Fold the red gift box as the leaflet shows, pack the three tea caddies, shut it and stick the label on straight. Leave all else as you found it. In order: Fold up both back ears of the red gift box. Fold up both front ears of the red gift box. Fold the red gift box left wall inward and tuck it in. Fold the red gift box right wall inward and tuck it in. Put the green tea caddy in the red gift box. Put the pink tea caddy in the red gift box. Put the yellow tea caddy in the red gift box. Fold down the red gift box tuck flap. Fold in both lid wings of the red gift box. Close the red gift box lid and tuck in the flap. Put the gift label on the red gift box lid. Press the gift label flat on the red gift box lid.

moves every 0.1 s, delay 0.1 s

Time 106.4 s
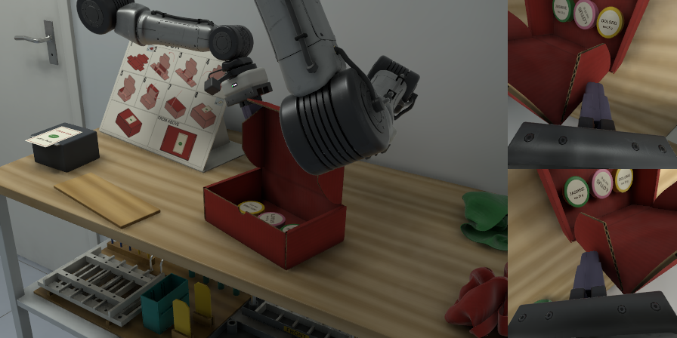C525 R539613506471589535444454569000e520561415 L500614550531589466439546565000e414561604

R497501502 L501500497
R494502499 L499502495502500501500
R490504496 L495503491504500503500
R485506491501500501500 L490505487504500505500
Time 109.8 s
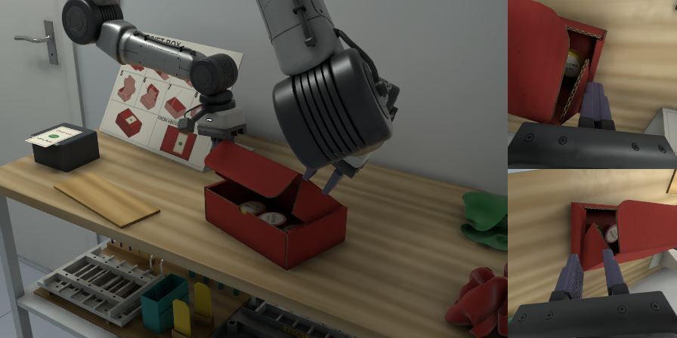C525 R524612487464591521417459537039e519552401 L483629538512598487433517572000e411565587

R491479505500470495540
R488483509500470496540
R486488514499471496537
R484494516499470496500
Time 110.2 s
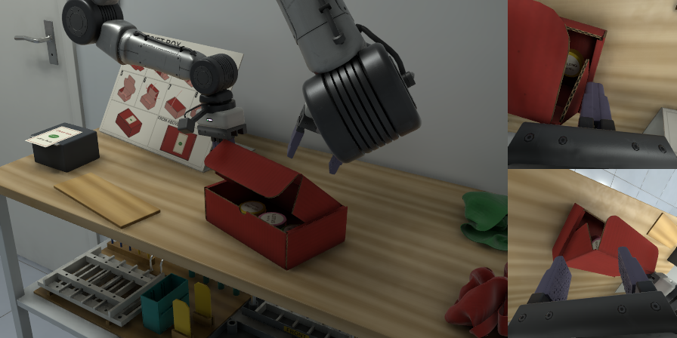C525 R521605490465593506407464502071e525552405 L483629538512598487433517572000e411565587

R484499517499470495500
R484502517500471495500
R484502518500470496500
R482502521499473496500
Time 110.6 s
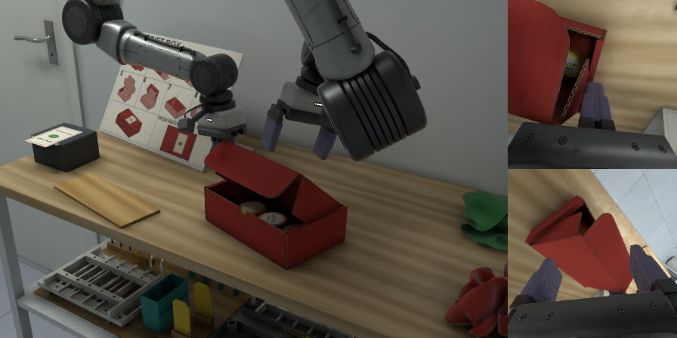C525 R513605498474596489415472456094e532558422 L483629538512598487433517572000e411565587

R479503525499478496500
R481502521500485498500
R490501511500493499500
hold
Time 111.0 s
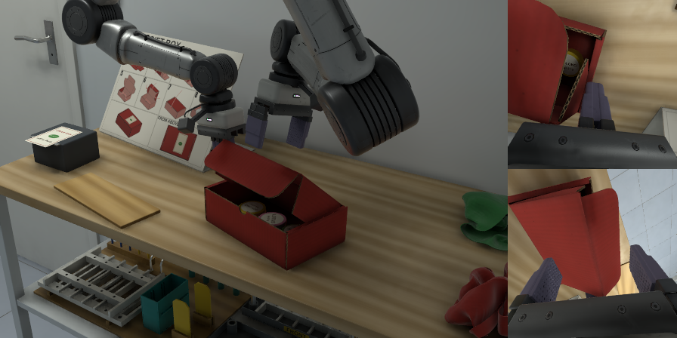C525 R506606506480597483427474437094e533562433 L483629539512598487433517572000e411565587

hold
hold
R500521499499501502500
R499541497499501502497
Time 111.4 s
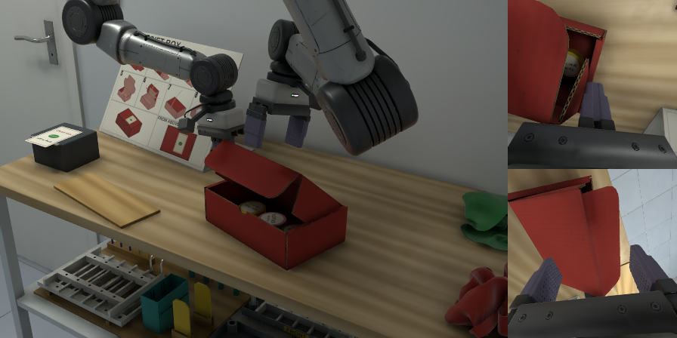C525 R506609506480596482427473437094e532563434 L483629538512598487433517572000e411565587

R496537495503500497500
R495522495508500490500
R494516494511500488500
R494514495511500488500 L497500502501500501528
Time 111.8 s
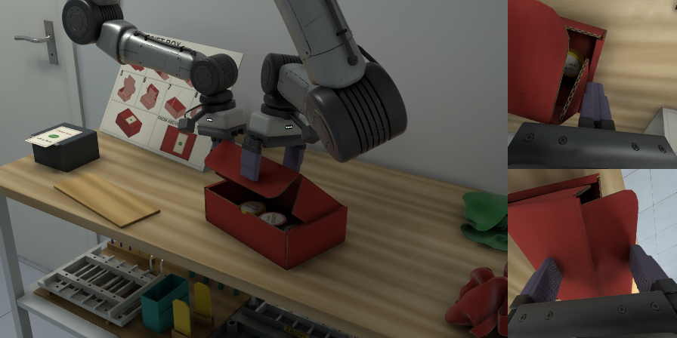C525 R504621504490599492424487436091e527564430 L483629538512598487433517572000e411565587

R497511497509500490486 L485496511503501502500
R500507500508500491477 L471492521504502504500
R501506502508500491500 L463487520505502505500
R502506502508500491487 L460484512506502505500
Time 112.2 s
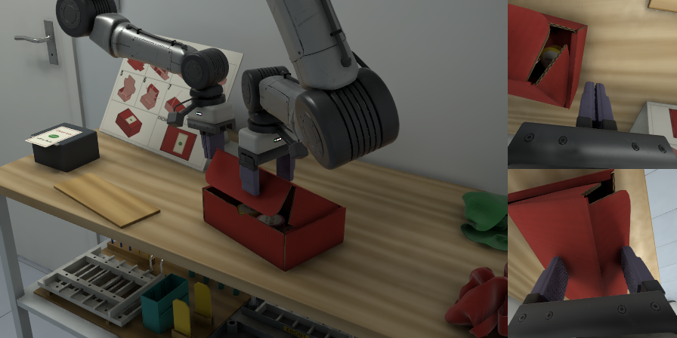C525 R504625504506600505424507435068e524564425 L473625545506600492434510574010e404559592

R503506502509500490500 L458482506506502505500e476480510
R504507503509500489500 L461482505506502505500e479481509
R504507503509500489497 L477489503
R503506502508500491500 L493496501501500501500
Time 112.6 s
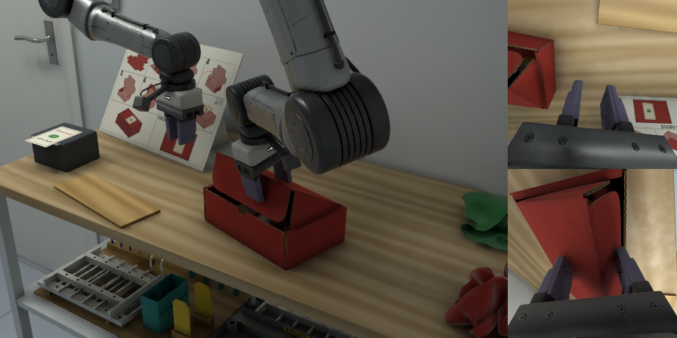C525 R505627505519597516426525437059e521564422 L458619548500600500436501576028e396553596

R502504501505500495500
R502502501502500498500 L501500500
R501504500502500497500
R500507499503500496505
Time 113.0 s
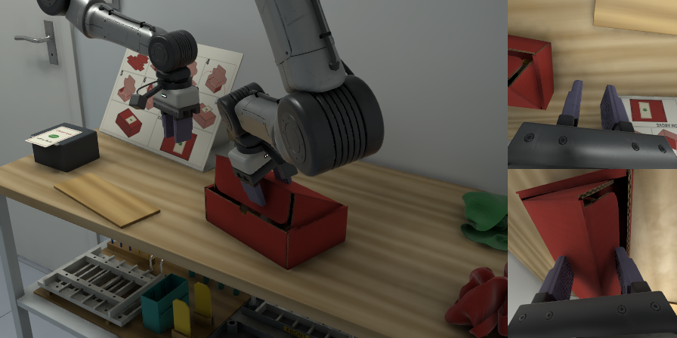C525 R505628505526594522429534439059e519564420 L458619548500600500435500576028e395552596

R497509498
R496509497499500501515
R495507495494500507500
R493506493489500512526
